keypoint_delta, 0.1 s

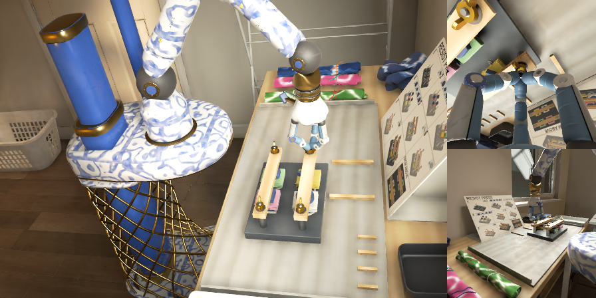R 105 717 948, 0 100 -1, 99 0 13, 0, tips 0 -11 140, 8 5 139, -3 0 136. Base. Camera 830, -11 58 81, 98 18 0

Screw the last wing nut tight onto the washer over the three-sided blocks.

R501501499482500499517500500t500491505i505503505m490507508 B500500500
